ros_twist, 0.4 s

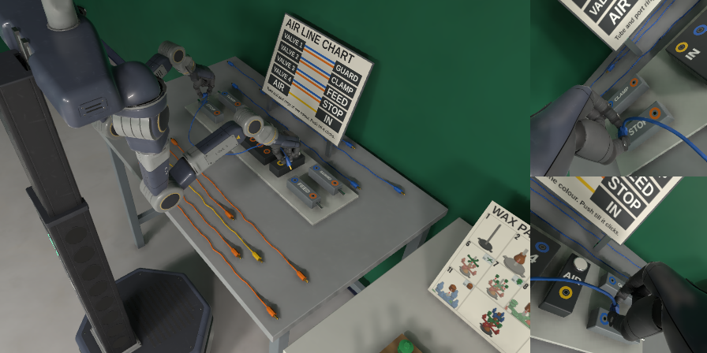R 526 -199 971, 9 -10 -99, 99 -14 10, 2, tips 15 36 123, 17 60 125, 6 45 63, -10 43 56, -22 42 50. L 510 261 970, -1 13 -99, -100 5 2, 2, tips 15 -35 124, 16 -60 125, 7 -45 62, -11 -43 56, -22 -42 51. Base. Camera -221 -1030 1980, 45 56 -70, 79 -61 1

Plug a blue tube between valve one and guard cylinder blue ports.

right_twist: {linear: {x: 0.134, y: -0.043, z: 0.029}, angular: {x: 0.68, y: 0.06, z: 0.11}}
right_gripper: {position: 0.000}
right_thumb: {thumb_x: 0.003, thumb_y: 0.015, thumb_z: -0.008}
right_index: {index_x: 0.002, index_y: -0.013, index_z: -0.006}
right_middle: {middle_x: 0.000, middle_y: 0.000, middle_z: 0.000}
right_ring: {ring_x: 0.000, ring_y: 0.000, ring_z: 0.000}
right_little: {little_x: 0.000, little_y: 0.000, little_z: 0.000}
left_twist: {linear: {x: 0.106, y: -0.208, z: 0.024}, angular: {x: -0.74, y: 0.03, z: -0.05}}
left_gripper: {position: 0.001}
left_thumb: {thumb_x: 0.001, thumb_y: 0.004, thumb_z: 0.000}
left_index: {index_x: 0.000, index_y: -0.002, index_z: 0.002}
left_middle: {middle_x: 0.000, middle_y: 0.000, middle_z: 0.000}
left_ring: {ring_x: 0.000, ring_y: 0.000, ring_z: 0.000}
left_little: {little_x: 0.000, little_y: 0.000, little_z: 0.000}
cmd_vel: {linear: {x: 0.000, y: 0.000}, angular: {z: 0.000}}
